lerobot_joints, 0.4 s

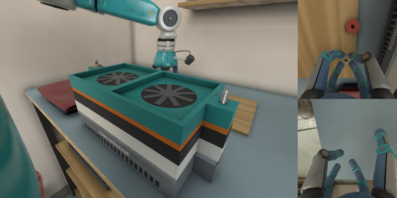R joints 86 44 -59 110 97 -101 121, 398 -115 229, 0 0 -100, 80 -61 0, 20, tips 0 -20 123, 75 0 122, 0 14 124, -32 0 123. L joints 68 67 -75 89 -90 76 -94, 500 372 60, 0 -1 -100, -63 -78 1, 19, tips 0 13 123, 17 0 123, 0 -19 124, -14 0 123. Torso joints 425. Base. Head 47 27. Camera 139 67 247, 61 65 -45, 73 -68 0
{"right_j1.pos": 86.4, "right_j2.pos": 44.3, "right_j3.pos": -59.2, "right_j4.pos": 109.8, "right_j5.pos": 97.2, "right_j6.pos": -101.1, "right_j7.pos": 121.2, "right_grip.pos": 16, "right_thumb_x.pos": 0.0, "right_thumb_y.pos": -19.6, "right_thumb_z.pos": 123.2, "right_index_x.pos": 75.4, "right_index_y.pos": 0.0, "right_index_z.pos": 122.0, "right_middle_x.pos": 0.0, "right_middle_y.pos": 13.9, "right_middle_z.pos": 123.6, "right_ring_x.pos": -31.7, "right_ring_y.pos": 0.0, "right_ring_z.pos": 123.1, "left_j1.pos": 68.3, "left_j2.pos": 67.3, "left_j3.pos": -74.5, "left_j4.pos": 88.6, "left_j5.pos": -90.2, "left_j6.pos": 76.3, "left_j7.pos": -93.9, "left_grip.pos": 15, "left_thumb_x.pos": 0.0, "left_thumb_y.pos": 13.1, "left_thumb_z.pos": 123.4, "left_index_x.pos": 16.8, "left_index_y.pos": 0.0, "left_index_z.pos": 123.0, "left_middle_x.pos": 0.0, "left_middle_y.pos": -19.0, "left_middle_z.pos": 123.8, "left_ring_x.pos": -14.1, "left_ring_y.pos": 0.0, "left_ring_z.pos": 122.9, "t1.pos": 424.8, "forward.pos": 0.0, "left.pos": 0.0, "turn_left.pos": 0.0, "pan.pos": 47.0, "tilt.pos": 26.9}

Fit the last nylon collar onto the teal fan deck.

{"right_j1.pos": 86.4, "right_j2.pos": 44.3, "right_j3.pos": -59.2, "right_j4.pos": 109.8, "right_j5.pos": 97.2, "right_j6.pos": -101.1, "right_j7.pos": 121.2, "right_grip.pos": 16, "right_thumb_x.pos": 0.0, "right_thumb_y.pos": -19.7, "right_thumb_z.pos": 123.1, "right_index_x.pos": 75.0, "right_index_y.pos": 0.0, "right_index_z.pos": 122.2, "right_middle_x.pos": 0.0, "right_middle_y.pos": 14.0, "right_middle_z.pos": 123.3, "right_ring_x.pos": -31.6, "right_ring_y.pos": 0.0, "right_ring_z.pos": 123.1, "left_j1.pos": 74.3, "left_j2.pos": 68.0, "left_j3.pos": -72.1, "left_j4.pos": 93.4, "left_j5.pos": -87.1, "left_j6.pos": 83.3, "left_j7.pos": -88.4, "left_grip.pos": 3, "left_thumb_x.pos": 0.0, "left_thumb_y.pos": 6.0, "left_thumb_z.pos": 120.4, "left_index_x.pos": 6.7, "left_index_y.pos": 0.0, "left_index_z.pos": 118.8, "left_middle_x.pos": 1.0, "left_middle_y.pos": -6.7, "left_middle_z.pos": 118.5, "left_ring_x.pos": -6.8, "left_ring_y.pos": 0.0, "left_ring_z.pos": 119.7, "t1.pos": 424.8, "forward.pos": 0.1, "left.pos": 0.0, "turn_left.pos": 0.0, "pan.pos": 46.8, "tilt.pos": 27.0}
